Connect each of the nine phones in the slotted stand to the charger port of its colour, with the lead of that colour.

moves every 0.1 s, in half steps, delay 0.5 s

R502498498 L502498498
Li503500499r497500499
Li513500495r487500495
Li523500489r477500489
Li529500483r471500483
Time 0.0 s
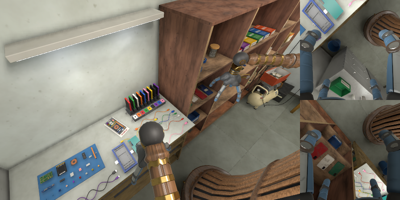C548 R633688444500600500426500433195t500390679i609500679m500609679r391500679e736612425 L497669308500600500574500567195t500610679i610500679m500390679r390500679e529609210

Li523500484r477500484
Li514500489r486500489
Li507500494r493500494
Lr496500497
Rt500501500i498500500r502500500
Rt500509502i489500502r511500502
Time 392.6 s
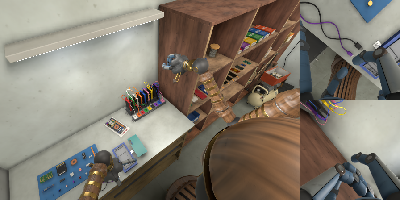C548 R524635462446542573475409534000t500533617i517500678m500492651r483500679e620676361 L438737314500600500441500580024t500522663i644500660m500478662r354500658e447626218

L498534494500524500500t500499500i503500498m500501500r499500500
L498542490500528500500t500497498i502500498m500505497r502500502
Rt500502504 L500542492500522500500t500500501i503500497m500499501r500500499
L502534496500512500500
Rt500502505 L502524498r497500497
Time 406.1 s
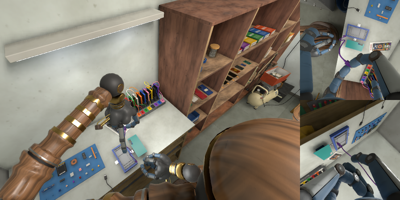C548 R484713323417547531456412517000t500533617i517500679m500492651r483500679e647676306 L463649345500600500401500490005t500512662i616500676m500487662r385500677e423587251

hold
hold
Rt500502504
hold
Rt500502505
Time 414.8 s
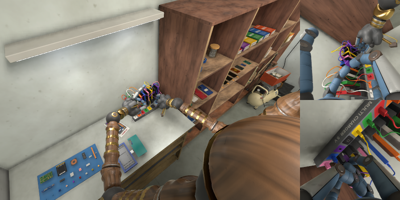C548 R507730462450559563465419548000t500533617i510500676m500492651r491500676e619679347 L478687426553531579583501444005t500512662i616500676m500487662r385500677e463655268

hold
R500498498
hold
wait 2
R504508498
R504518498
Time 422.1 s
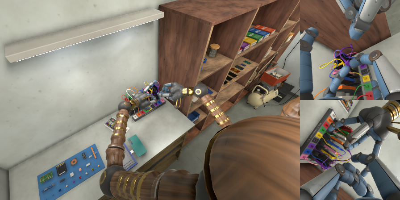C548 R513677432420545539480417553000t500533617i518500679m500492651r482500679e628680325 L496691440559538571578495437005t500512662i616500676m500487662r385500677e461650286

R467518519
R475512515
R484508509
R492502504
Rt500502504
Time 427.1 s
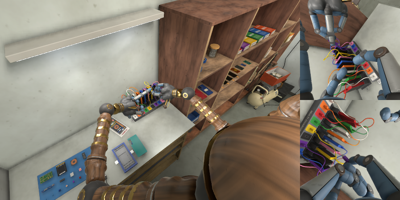C548 R502687448425542551485414549000t500533617i510500676m500492651r490500676e624680337 L475688414560555559554526420029t500524663i644500659m500476663r354500658e448640270

R500528580506508492500e483486567 L435516423510538550500e480464453
R485536575504504496500e483482575 L437516425510538550500e484466449
R479536571502502498500 L437516425510538550500e488468445
R480530555 L437518423510538548500e493470442
R486520537 L437518423508538548500e497472436
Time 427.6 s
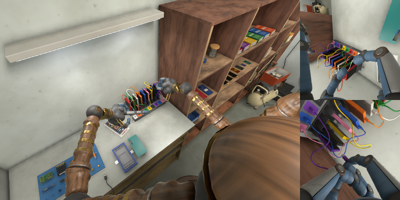C548 R511690472443547567474412539000t500533617i510500676m500492651r490500676e620679348 L456693393547576545505549413029t500524663i644500659m500475663r354500658e439630258

R495510516 L439516423510536550500e503476434
L441516423510536548500e509478428
L439516421510536548500e513478429
L441516427510534546500
L455512442508528536500
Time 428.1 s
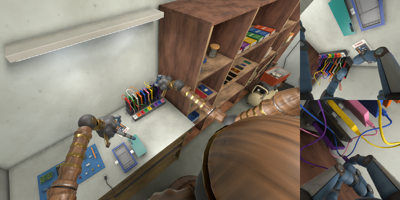C548 R507699492447546571472411537000t500533616i510500676m500492651r490500676e616674365 L437699372523588541450547427029t500524663i644500659m500475663r354500658e436621241

L470510461505520526500
L485504481
hold
R502498500
hold
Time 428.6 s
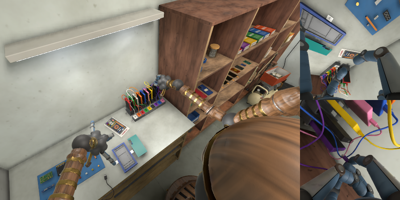C548 R507700494447546571472411537000t500533617i510500676m500492651r490500676e615673367 L418704351496588546413520455029t500524663i644500659m500475663r354500658e440615219

hold
R504500498500502502500
R504506498506510506500
R502512498511520513500
R500516496515522517500
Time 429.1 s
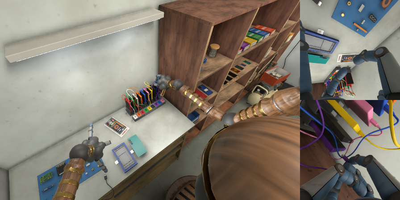C548 R506701494447546571472411537000t500533616i510500676m500492651r490500676e615673367 L414706346490587549407510464029t500524663i644500659m500475663r354500658e442613214

R500514496511516513500
R502512498506506504500
R504510500
R506510498
R504512498
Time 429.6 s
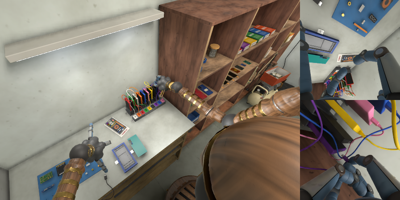C548 R506702494451541577479409536000t500533617i510500676m500492651r490500676e613674364 L414706346490587549408510463029t500524663i644500659m500475663r354500658e442613214

R504514498
R504512498
R504510498
hold
hold
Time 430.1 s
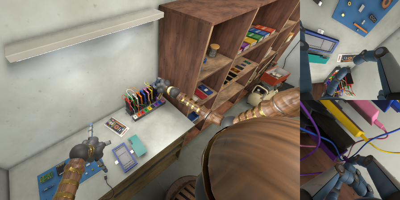C548 R506705494454534582486406532000t500533617i510501676m500492651r490501676e612675362 L414706346490587549408510463029t500524663i644500659m500475663r354500658e442613214

R506514498
R506522498
R506526496
R506528496
R506532496
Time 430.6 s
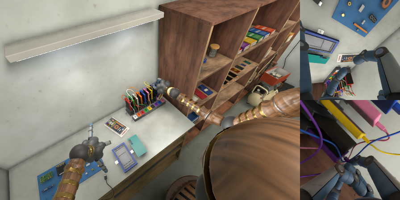C548 R506706494454534582486406531000t500533617i510504676m500492651r490504676e612675362 L414706346490587549408510463029t500524663i644500659m500475663r354500658e441613214

R506532496t500502504i479492486
R508528496i479491486
Rt500502505
R506514498
R504504500
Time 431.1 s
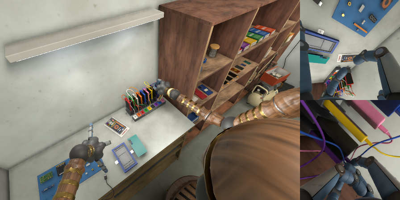C548 R507708494454533582487406531000t500533617i510507676m500492651r490507676e612675361 L414706346490587549408510463029t500524663i644500659m500475663r354500658e441613214

R504494502
R504490500
R504494500
R504498498
hold
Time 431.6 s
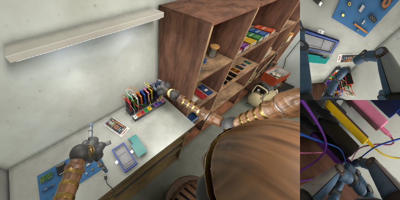C548 R507709493454533582487406531000t500533617i510510676m500492651r490510675e612675361 L414706346490587549408510463029t500524663i644500659m500475663r354500658e441614214

hold
Ri501499498r498499498
Ri511500501r489500501
hold
Ri511501500r489500500
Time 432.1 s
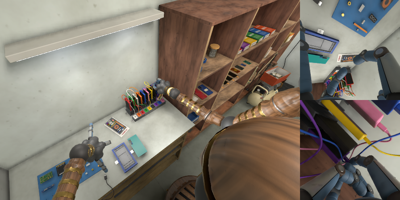C548 R506707494454534582486406532000t500533617i510502676m500492651r490502676e612675362 L414706346490587549408510463029t500524663i644500659m500475663r354500658e441613214

Ri504499501r496499501
Ri499499502r501499502
Ri496498502r504498502
Rt500502504i497499502r503499502
Ri498499501r502499501
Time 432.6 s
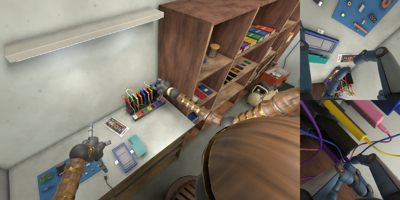C548 R506707494454535582486406532000t500533616i516502676m500492651r484502676e612675361 L414706346490587549408510463029t500524663i644500659m500475663r354500658e441613214

Rt500502505
hold
hold
hold
R504498500
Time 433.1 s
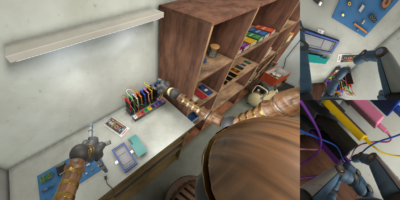C548 R507707494454535582486406532000t500533617i518501678m500492651r482500678e612675361 L414706346490587549408510463029t500524663i644500659m500475663r354500658e442613214

hold
R504498502
Rt500502504
R504498500
Rt500502505
R504498496 L504500496t500498500i502500498m500502500
R511492486 L505510480494500500500t500497498i501500499m500505497r502500501
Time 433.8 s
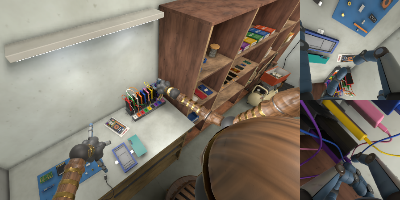C548 R507707494454535582486406532000t500533617i518500679m500492651r483500679e612675361 L414706346490587549408510463029t500524663i644500659m500475663r354500658e442613214

R519486473 L508522462486500499500t500498500i502500498m500502500r500500499
R528482457 L511536440478500497500t500496498i501500499m500506497r501500501
R532474445 L513548425470500495500t500492496i498500502m500512493r504500504
R537470440500500500500 L512554420466500494500t500501501i504500496m500499501r499500500
R537466442500498500500t500502504 L511560426466502494500
R534456445498496498500 L511572438464502492500i505500496m500492505
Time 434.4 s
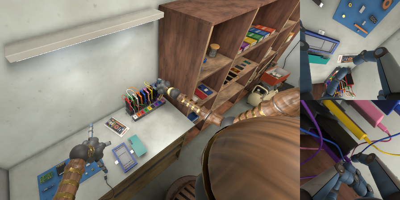C548 R507707494454535582486406532000t500533616i518500679m500492651r483500679e613675360 L414706345490587548408510463028t500523662i644500660m500476663r354500658e442613213

R534442449498494496500t500502505 L510578452464500492500i505500496r499500499
R534428451496490496500 L507568468472500495500
R536418454496488494500 L507550478480500497500i501500499
R534410457496488494500 L505524486488500499500
R528408461496488496500 Lr498500498
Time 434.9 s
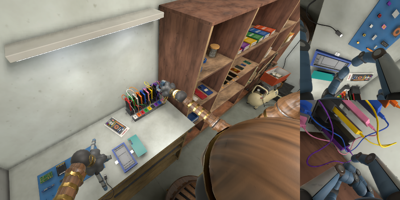C548 R516700478453535581486406532000t500533617i518500679m500492651r483500679e620679345 L416721324495597523408504462019t500520662i642500661m500482660r355500659e439609215

R515404475498492496500
R504402490498496498500
R496400500t500502504
R494398504 L502500502
R496396504t500502505 Lr497500497
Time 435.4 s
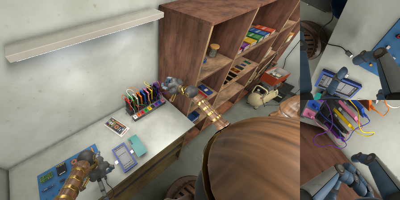C548 R524680465448541575478409534000t500533616i518500679m500492651r483500679e625680334 L418737315500600501408500461025t500522663i645500659m500478662r356500659e436613226

R496400502
R498420500
R500442500
R502470500
R502490502
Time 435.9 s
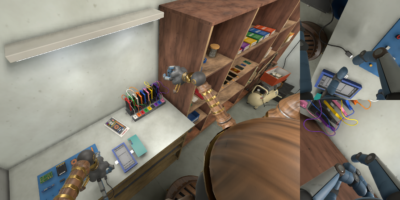C548 R525654461446543573475409534000t500533617i518500679m500492651r483500679e622679344 L418737315500600500408500461025t500522663i645500659m500478662r356500660e436613227

hold
Rt500502504
L504500500
Rt500502505 L504514500
L504530500500502500500
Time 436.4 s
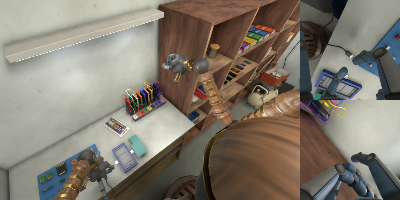C548 R524635462446543573475410534000t500533617i518500679m500492651r483500679e615676356 L418737315500600500408500461025t500522663i645500659m500478662r356500660e436613227

L504544502e503524526
L504550502498502500500
L504544500
R504498498 L504534498
L502522498
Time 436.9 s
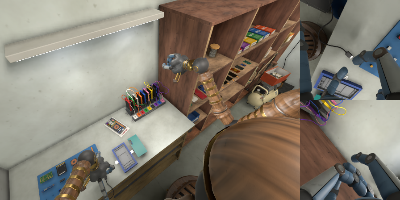C548 R524635462446543573475410534000t500533617i518500679m500492651r483500679e615676357 L418740315500600501408500462025t500522663i645500659m500478662r356500660e436614227

Rt500502504 L504514498
L504506498
Rt500502505
hold
Lt500500501
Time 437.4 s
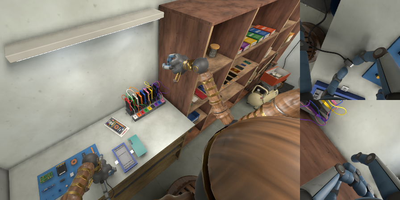C548 R524635462446543573475410534000t500533617i518500679m500492651r483500679e615676357 L418751315500600499407500463025t500522663i645500659m500478662r356500660e438620232

Lt500498501m500502501r498500498
Lt500496501m500504501
Lt500496501
Lt500496501m500504501
Rt500502504 L502502500t500496501m500504501
Lt500496501m500504501
Rt500502505 Lt500498499i501500499m500503498
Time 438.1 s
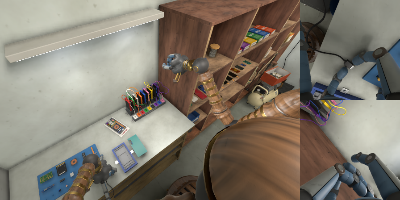C548 R524635462446543573475409534000t500533616i518500679m500492651r483500679e615676356 L418753315500600500407500463024t500521662i645500659m500478662r356500660e438621233

Lt500493494i498500502m500512491r500499500
Lt500488489i494500505m500519483r504500503
Lt500487489i491500507m500521483r507500506
Li490500507r509500507
Li493500505r509500507
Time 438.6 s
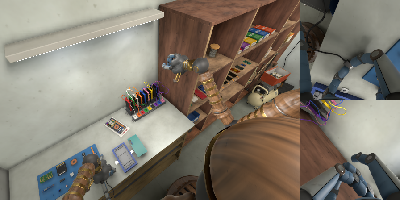C548 R524635462446542573475409534000t500533617i518500679m500492651r483500679e615676357 L418753315500600500407500463012t500515663i645500659m500483663r357500661e438621233

Lr509500507
Rt500502504 L504500496498500500500t500487490i501500499
hold
Rt500502505
hold
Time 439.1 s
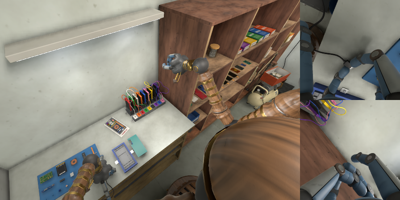C548 R524635462446543573475409534000t500533617i518500679m500492651r483500679e615676357 L418753316500600501407500463010t500514661i633500668m500484661r361500664e438621233

hold
L502488502498496500500i505500497r508500506
L500472506498490498500
L496452508498482498500
L494438510498474498500
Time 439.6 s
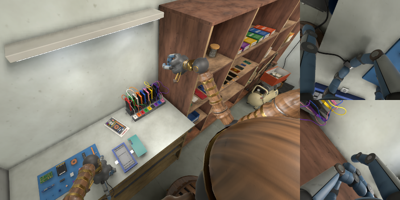C548 R524635462446543573475409534000t500533617i518500679m500492651r483500679e615676357 L418753316499600501407500463010t500514661i625500674m500484661r363500665e439622232

Rt500502504 L494430506498464496500
L492428500498454496500e495478484
Rt500502505 L490428494498446494500e497480480
L490428492498444492500
L488428489498442494500
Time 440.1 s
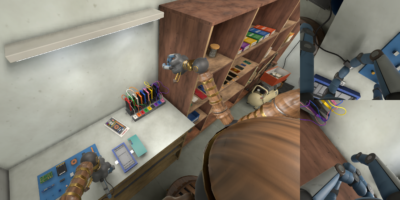C548 R523635462446543573475409534000t500533617i518500679m500492651r483500679e615676357 L417746317500600501411500454010t500514661i629500671m500484661r371500671e438620231

L488428489498442494500
L490428490498444494500
L490428490498444494500e499482482
L490428490496442492500
Rt500502504 L490428492498442492500
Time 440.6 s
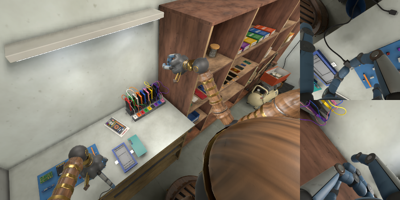C548 R524635462446543573475409534000t500533616i518500679m500492651r483500679e615676356 L414726316505600501443503418010t500514661i629500671m500484661r372500672e437614224

L490428492498444494500
Rt500502505 L490428490498444494500
L490428490498444494500e499482488
L490428490498444494500e499478486
L492432492498454494500
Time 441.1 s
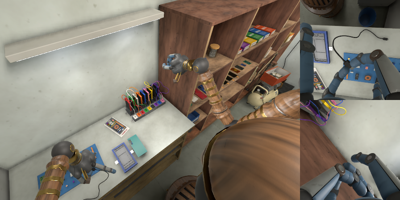C548 R524635462446543573475409534000t500533617i518500679m500492651r483500679e615677357 L411706314510599503495504400010t500514661i629500671m500484661r372500672e438610217

L494440494498466496500
L500448496498482498500
L502452500500494498500
Rt500502504 L504460500
L502468500500500500500
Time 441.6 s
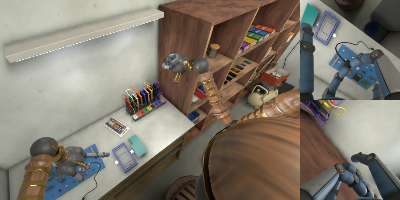C548 R524635462446543573475409534000t500533616i518500679m500492651r483500679e615676356 L407687311512599508547501412010t500514661i629500671m500484661r372500672e440606211

Rt500502505 L502476498e492480502
L504478498e494484502
L504480500
L504480500
L504480500
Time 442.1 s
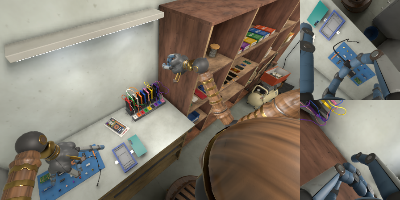C548 R524635462446543573475409534000t500533617i518500679m500492651r483500679e615676356 L407674311513599509558500418010t500514661i629500671m500484661r372500672e439601209

L502480498
L502480498
Rt500502504 L504480500
L504476500
Rt500502505 L504468500
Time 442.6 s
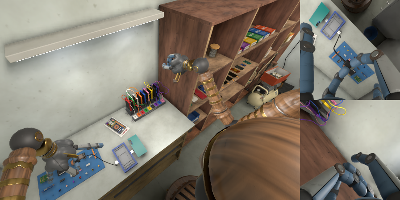C548 R524635462446543573475409534000t500533617i518500679m500492651r483500679e615676356 L407669311513599508558500418010t500514661i629500671m500484661r372500672e438598208

L504456498e492476502
R504500498 L504446500e490470504
R501510484500498500500 L504450500e492474504
R496524466500494500500 L506462500e494482504
R491542444500490500500 L506478502
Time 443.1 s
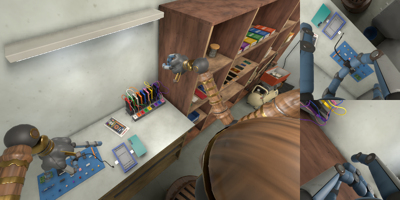C548 R524635462446543573475409534000t500533617i518500679m500492651r483500679e615676356 L407663311513599508558500418010t500514661i629500671m500484661r372500672e438595208

R485552429500488500500 L510492506
R483556423500488500500t500502504 L517498513
R484558421500488500500 L523496521
R485560423498486500500t500502505 L529496529
R485560425498486498500 L535496534
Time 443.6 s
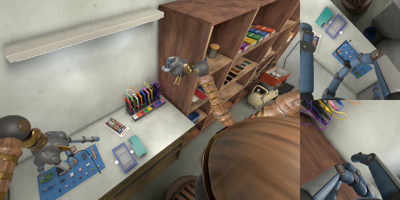C548 R522639457444543571474410533000t500533617i518500679m500492651r483500679e617677353 L407652311513599508558500418010t500514661i629500671m500484661r372500672e436589208

R483560423500486498500 L540496540e487500527
R484560421500488500500 L546494544e484498533
R484560421498488500500 L552494550e482500541
R484558421498486500500 L556494557e482504547
R483558423498486500500 L563494563e482506553
